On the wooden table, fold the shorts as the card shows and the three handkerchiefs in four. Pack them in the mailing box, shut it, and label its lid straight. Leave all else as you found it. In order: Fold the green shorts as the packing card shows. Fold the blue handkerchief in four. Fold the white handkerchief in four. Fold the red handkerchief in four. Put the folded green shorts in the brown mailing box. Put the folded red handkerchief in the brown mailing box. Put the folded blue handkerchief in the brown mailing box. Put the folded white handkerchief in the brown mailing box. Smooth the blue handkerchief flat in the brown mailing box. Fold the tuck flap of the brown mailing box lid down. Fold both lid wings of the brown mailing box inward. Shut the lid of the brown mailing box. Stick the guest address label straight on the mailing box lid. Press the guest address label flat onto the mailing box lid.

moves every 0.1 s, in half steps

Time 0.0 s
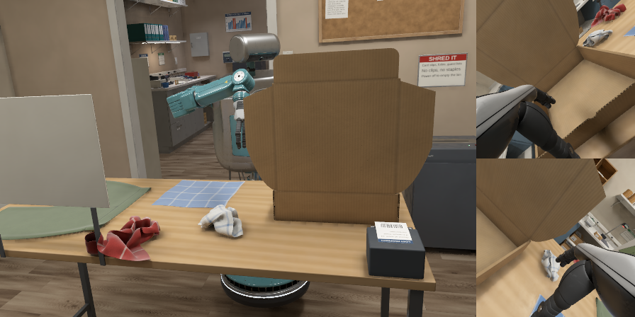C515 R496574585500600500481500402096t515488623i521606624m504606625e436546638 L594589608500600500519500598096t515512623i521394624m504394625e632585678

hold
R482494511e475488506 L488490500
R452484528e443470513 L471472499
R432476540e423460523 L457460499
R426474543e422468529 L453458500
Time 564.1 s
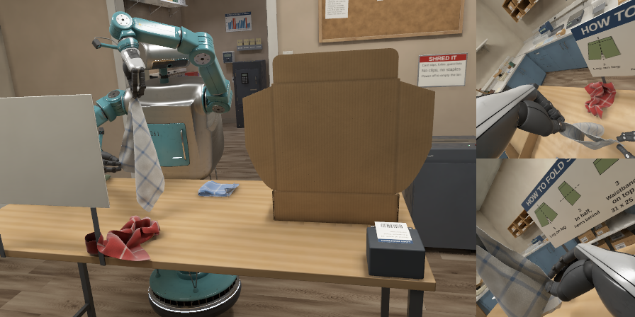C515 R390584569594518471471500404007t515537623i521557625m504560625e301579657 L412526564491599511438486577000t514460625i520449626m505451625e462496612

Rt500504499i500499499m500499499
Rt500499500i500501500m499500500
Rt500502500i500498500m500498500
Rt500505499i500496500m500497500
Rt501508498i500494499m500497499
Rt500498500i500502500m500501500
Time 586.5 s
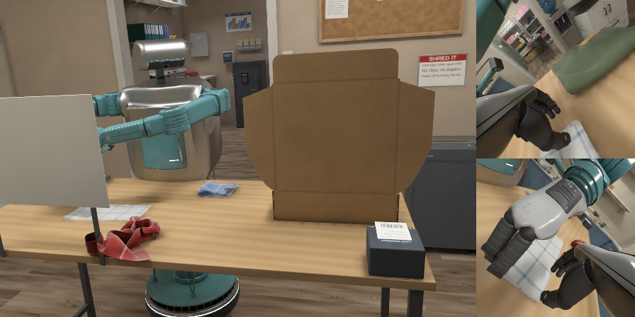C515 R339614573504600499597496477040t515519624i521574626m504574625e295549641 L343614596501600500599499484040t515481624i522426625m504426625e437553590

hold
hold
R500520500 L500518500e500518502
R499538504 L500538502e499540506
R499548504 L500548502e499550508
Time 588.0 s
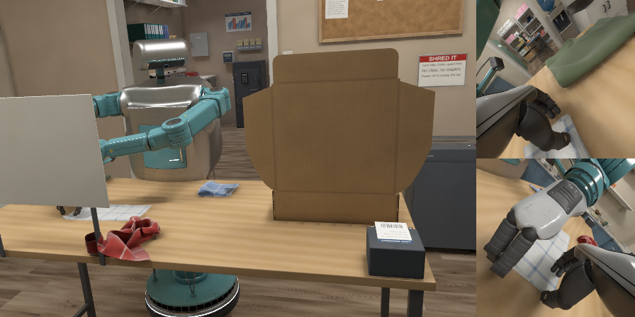C515 R339625574503600499597496477040t515519624i521574626m504574625e296554641 L343625596501600500599499484040t515481624i522426625m504426625e437565592

R500512500 L500512500e499520506
R500512500 L500512500e499514504
R500512500 L500512500e498510502
R500514500 L500512500
R500518500 L500516500
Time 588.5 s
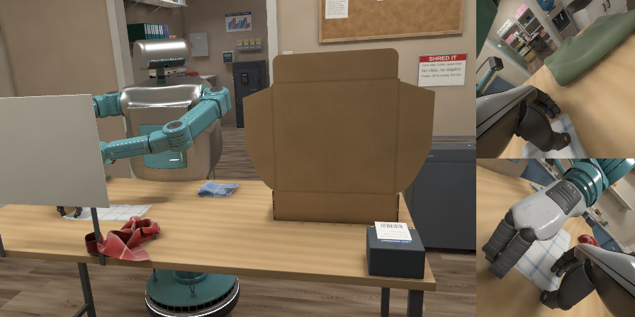C515 R339626573503600499597497477040t516519624i521574626m504574625e296555640 L343627597501600500599499484040t514481624i522426625m504426625e437568593

hold
R498518502
Rt499501501 L502516498500500500500t502499501
Rt499502501
hold
Rt498502500
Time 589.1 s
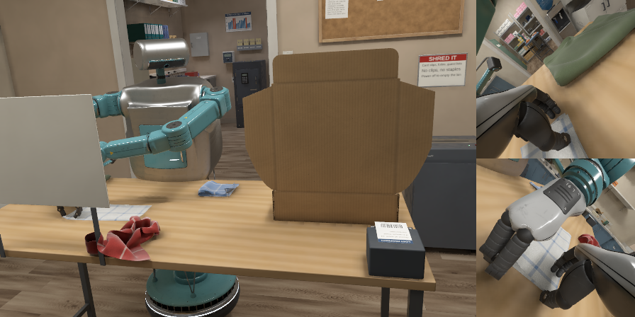C515 R339626573502600499597498477040t516519625i521574626m504574625e297555640 L343627597502600499599498484040t514481624i522426625m504426625e436568593

Rt499503500i500498500m500499500 Lt501498500
R500518502t500507499i500495499m500497499 L504516497t501492499i499504500m500502500
R502518500t500514498i500491499m500495499 L506516497502500500500t501496500i500503500m500503500
R504518499499500494500t501524494i499486497m500493498 L506516497t502490498i500505499m500503499
R506518501t501524494m500494498 L506516497500500500500t502482496i500509498m500506498
R508518501501498494500t502528491i499487496m500492498 L506516497500500498500t503472492i499516496m500509498
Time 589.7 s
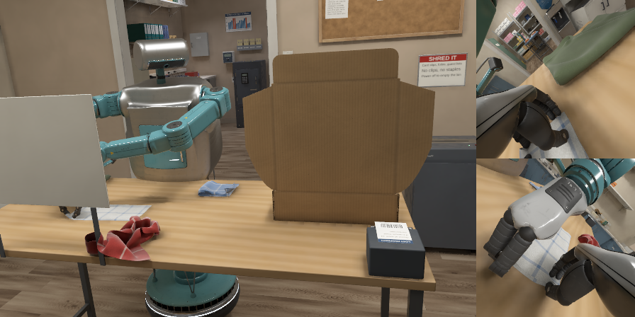C515 R340627573504600499597496477010t516537620i520559622m504566623e297556640 L344627596503600499599497484023t515471622i521434624m504431624e437568593

Rt501513496i500493498 L506514497t503474492i499515496m500508498
R500510500499500496500t501505499m500496500 L506512497t503480493i499514496m500508498
R500510500t501505500i500496500m500497501 L508510497500500498500t502488496i500510497m500507499
R502510500499500496500t500503500 L508510499499500496500t501490497i500509498
R502510500t500500501i500498501 L508510499t501494498i500508498m500503500
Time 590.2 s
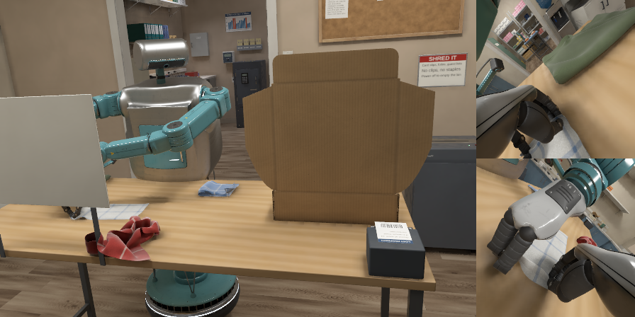C515 R341627573508600498597492477001t517543620i521557623m504561623e297557640 L344627596503600499599497484000t516455619i521441623m504440622e437568592

Rt500498502i500499501m500499501 Lt500498500i500506499m500502501
Rt499496502i500501501 Lt500502502i500504500m500501501
Rt499495503 Lt500504502i500502500m500500501
Rt499495502i500502501 Lt499505503i500501501
Rt499494502i500503501m500501501 Lt499505502i500500501m500500501
Rt499493502 Lt500505502i500499501m500499501
hold
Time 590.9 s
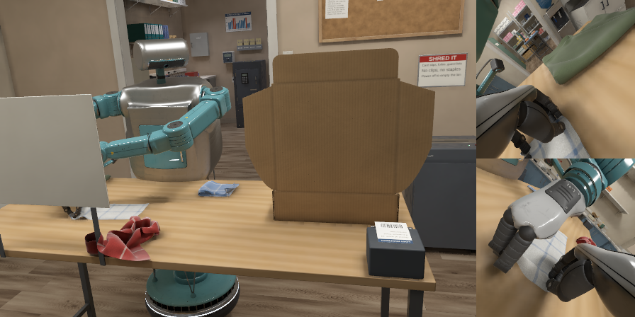C515 R341627573508600498597492477004t517540621i521558624m504560624e297557640 L345627596503600499599497484005t516461622i521442624m504440624e437568592

Rt499493503 Lt500504502
L506514497500500502500t500505502i500498501
Rt499492503i501502501m500501501 L508516497502500510500
L508516497504500513500
Rt499493502
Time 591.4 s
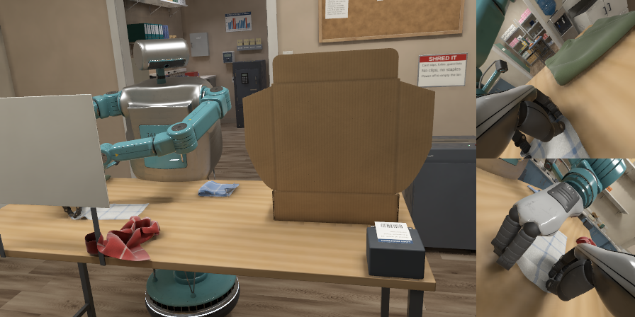C515 R342627573508600498597492477005t517540622i521559625m504561625e297557640 L345627596496600501599504484005t516460622i521440625m504439625e441570591

L504516497500500502500
L504518497500500500500t500508502i500499501m500499501
L508518497
L508518497502500502500i500499500
L508516497t499507502i500501500m500502500
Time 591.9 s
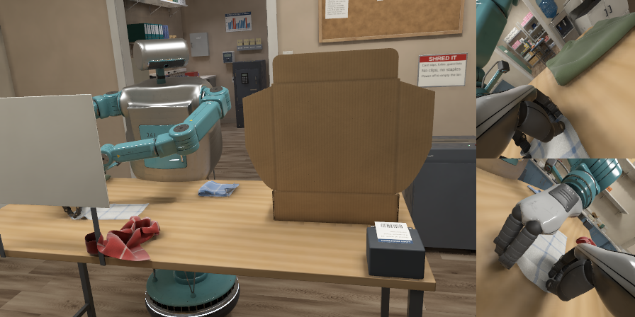C515 R342627573508600498597492477005t517540622i521559625m504561625e297557640 L345627596493600501598507484006t516460622i521439625m504438626e443571591

L510516496500500502500t499508503i500502500
L510514496i500501500m500501500
L512514496500498502500t500499500i500506498m500503499
L510512496502500502500t501489496i500512495m500507497
L510512496503500504500t503480491i499518493m501510496
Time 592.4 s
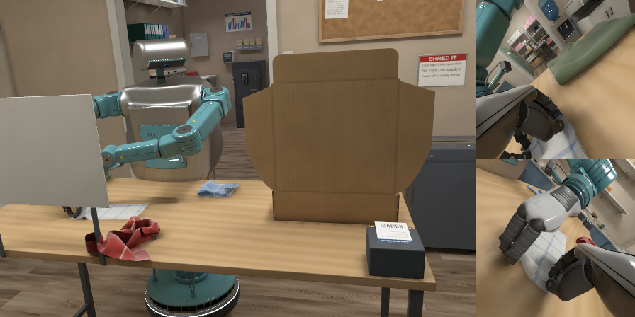C515 R342627573508600498597492477005t517540622i521559625m504561625e297557640 L347627596490600502598510484000t516456621i521442625m504442625e446572590

L508510497501500504500t503481491i499518493m501509496
hold
Lt502483492
Lt502484493i499516493
Lt502486494i499515494m500507497
Lt501489496i499513495m500506498
L504510497502500502500t501491497i499511496m500505498
L506508497503500506500t501493498i498510497
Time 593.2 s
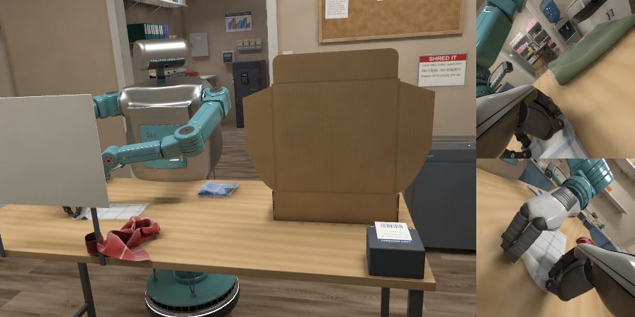C515 R342627573508600498597492477005t517540622i521559625m504561625e297557640 L347627596488599502598513484000t516456622i522442625m505443625e448573590

Lt500494498m500504498
Lt500495498i499509497
L504510497500500500500
Lt501496499m500504499
hold
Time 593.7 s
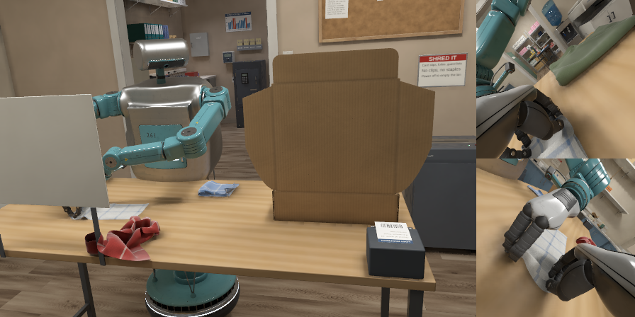C515 R342627573508600498597492477005t517540622i521559625m504561625e297557640 L348627596485599502597515484000t516456622i521442625m504442625e449574589

Li499508497
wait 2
R496506503 L502504500
R496498503t498492502i500502500m500501500 L502500500t500497499
R498492500t499491502i500504500m500502500 L502496498
R498486500t499493501m500503500 L502490498
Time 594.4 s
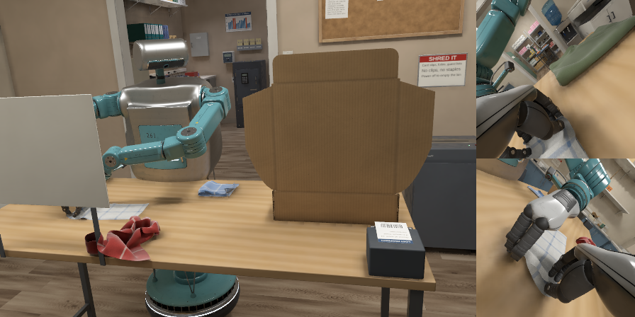C515 R341626573508600498597492477013t515533624i521561625m504562625e296557641 L348626596485599502598515484000t515457623i521443625m504444625e449573589

R494484501500500502500t500491500i500508500m500507500 L500482500
R487488504501500504500t500497500i500503500m500503500 L498476500t501495498
R483490505501500506500t500493500i500507500m500507500 L496474501
R484490503501500506500t500492500i500508500m500508500 L496476501
R490494502 L498486502
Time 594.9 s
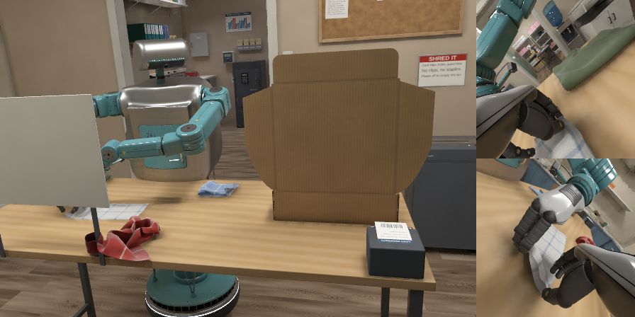C515 R338623574504600499597496477031t515524624i521570625m504570625e295554642 L347621596485599502598515484000t515458623i521443625m504444625e449570588

hold
R500500500 L500500500
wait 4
L498500500
hold
hold
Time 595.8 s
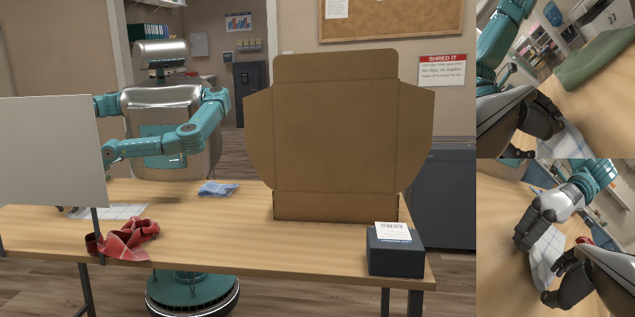C515 R337622574504600499597496477040t515519624i522574625m504575625e295554642 L347620596485599503598515484000t515458623i521443625m504444625e449570588

hold
R495506507498500488500t500501500 L502492498
R490512516496500478500t500506500i499498500m500498500 L505484495
R487514518493500473500t500500501i500501500m500500501e484528529 L505480495e507482493
R486512516494500475500t500507499i500496500m500497499 L506482497
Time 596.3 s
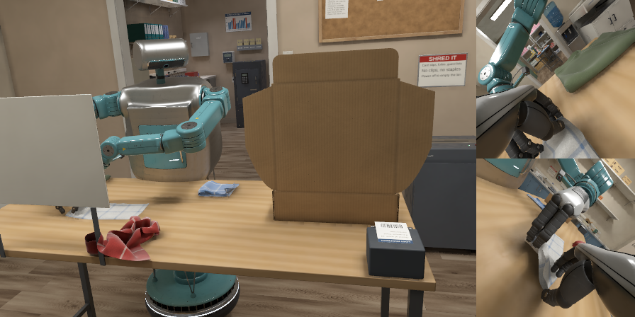C515 R336624577519598495596481478037t515522624i521574625m504574626e293558646 L348616595485599502598515484000t515458623i521443625m504444625e450568587

R491508510495500485500t500499500i500499501m500499500 L504490497
hold
R500500500500500498500
hold
hold
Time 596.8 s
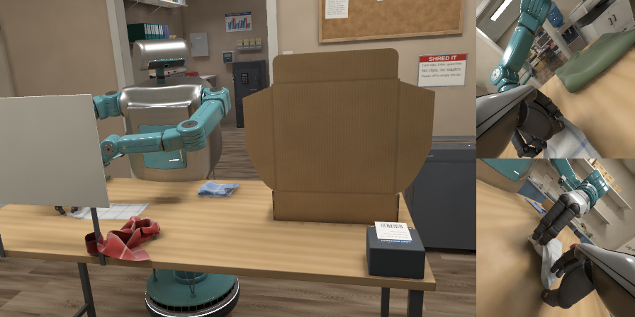C515 R336625577524597494594476478036t515522624i521573626m504573625e292560648 L348616595485599503598515484000t515458623i521443625m504444625e450567587

R503502508
R505502515
R502504512
R501504504t500501500i500498500m500498500
R502504500t500504500i500496499
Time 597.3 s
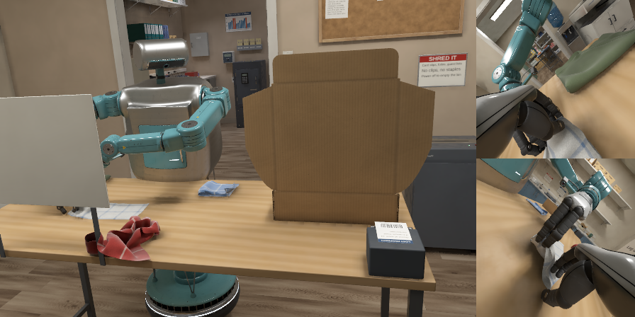C515 R336625579524597494594476478035t515522624i521572626m504572625e291560650 L348616595485599503598515484000t515458623i521443625m504444625e450567587

R504504499t501510498i500492498m500497499
R506504499t502519495i500487496m500494498
R506504499t502520495i500487497m500493498
R506502499t502521493i499486496m500491498
Rt498489504i500507503m500501502
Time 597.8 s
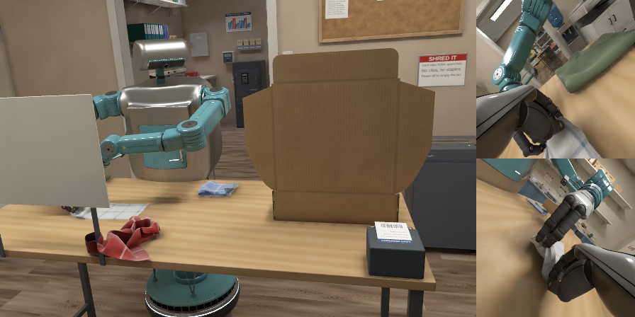C515 R337626579524597494595476478000t517545619i521556622m504563623e291561649 L348616595485599503598515484000t515458623i521443625m504444625e450567587

R504500499t498487505i500508503m500503502
R506500499t499499501i500499500m500499500
R506502499t502519493i500486495m500492497
R504502499i500486496
R504502499t503520490i499487495m500492497
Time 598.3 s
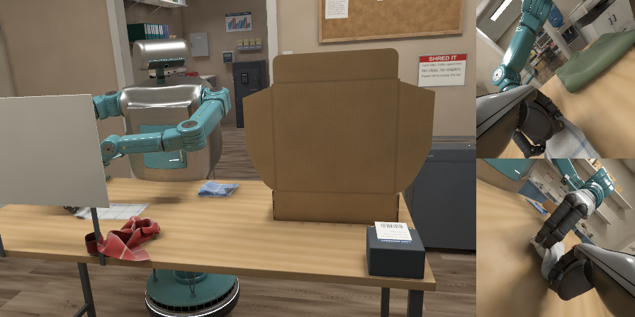C515 R339626579524597494595476478000t516546619i521555622m504559622e292561649 L348616595485599503598515484000t515458623i521443625m504444625e450567587

Rt502514494i499489496m500495499
R502500500t502511496i499490497m500497500
Rt502508497i500491497
Rt502505499i500492498m500500501
Rt501501501i500495499
Rt501498502i500497500m500502502
Rt501497502i500498500
R502500500t501497501i500499500
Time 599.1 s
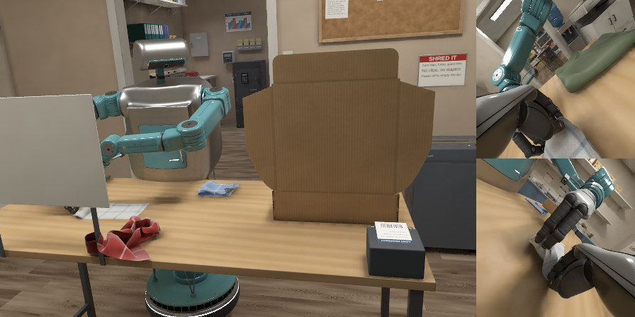C515 R339626579524597494595476478000t515544622i521555624m504557624e292561649 L348616595485599503598515484000t515458623i521443625m504444625e450567587

R504502499t501496501i500501500m500501501
R504502499t500495502i500502501m500502501
R504500499t500500501i500499500m500501500
R504498499t500505499i500497499m500499499
R504498499t501508497i500494498m500497499
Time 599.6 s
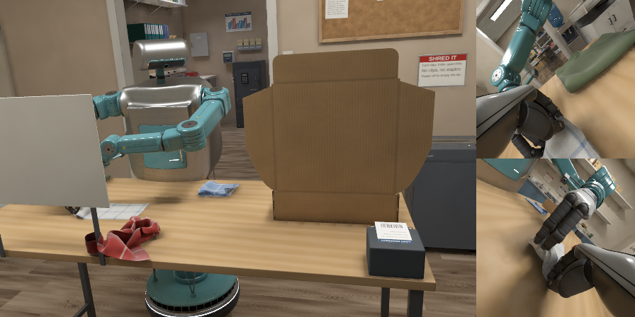C515 R340626579524597494594476478000t515543623i521554624m504558624e292561648 L348616595485599503598515484000t515458623i521443625m504444625e450567587

R504498499
hold
hold
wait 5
R504488497501500506500
R507476493502500510500
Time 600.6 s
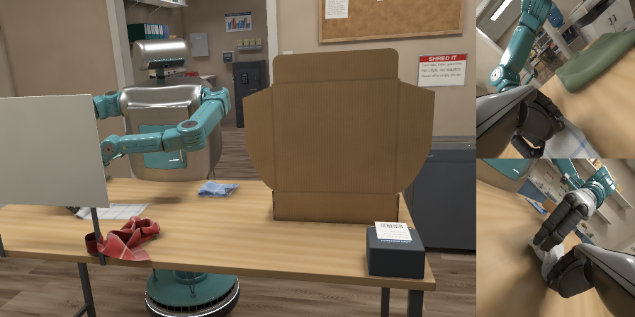C515 R341625579522597495595477478000t515544622i521554624m504556624e292560648 L348616595485599503598515484000t515458623i521443625m504444625e450567587

R509468492504500512500
R509468492504500512500
R509468492504500512500t500498502i500498501m500498501e504464487
R509470492502500512500
R505482495501500508500t500499502i500497501m500497501
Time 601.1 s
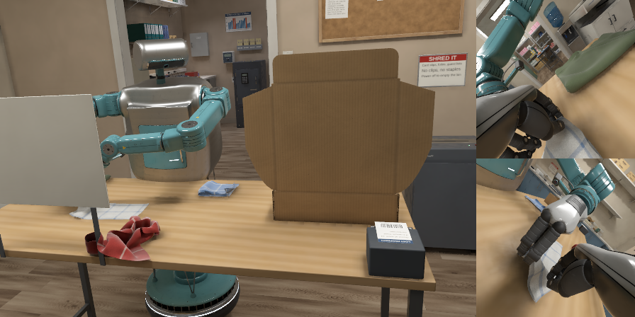C515 R343617577512599497597488478000t515542624i522553626m504554625e293552645 L348616595485599503598515484000t515458623i521443625m504444625e450567587

Rt500503500i500494499m500496500
Ri499496499m500499500
R500500500t501508497i499494497m500498499
Rt502511496i499493497m500498499
Rt502512496i499492497m500497499
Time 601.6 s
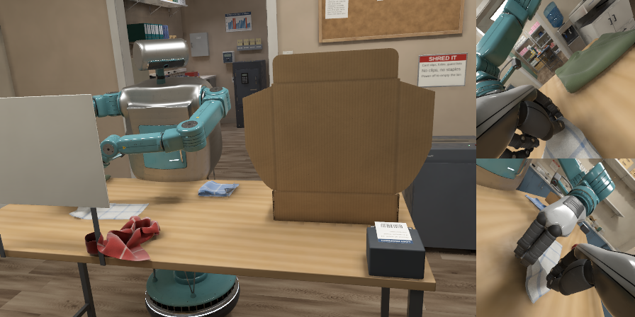C515 R343616576510599498597489478000t514543624i522551625m504552625e293551645 L348616595485599503598515484000t515458623i521443625m504444625e450567587

R492498501499500496500t502509497i499493497m500498499 L502496500
R480496501498498488500t501501499i499499499m500503500 L506488499
R469496499495498485500t501495500i500505500m500505500 L510482496
R465498500495496483500t501487500i500512500m500510500 L510482496
R465496500497496480500t501493501i500505500m500504501 L510482496
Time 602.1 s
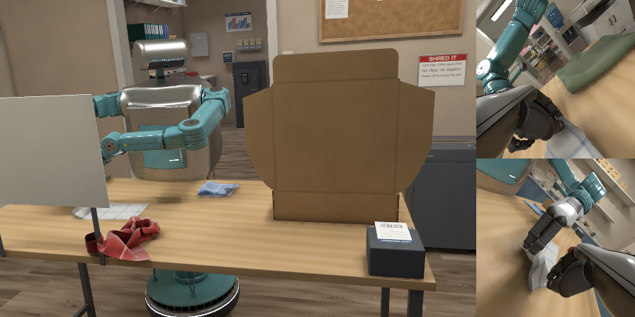C515 R338615576519598496596481479000t514541624i521554625m504555625e291555647 L350613594485599502598515484000t515458623i521443625m504444625e452565586

R467496499497496480500t500491501i500508500m500507501 L510480496
R470500501495496483500t500496501i500503500m500503501 L512480496
R476506502497494480500t500492500i500508500m500509500e508536501 L515482495
R480508503496494478500t500497500i500503500m500503500e512544496 L519482493
R483510505496492478500t500493500i500507500m500507500e517542493 L519482493
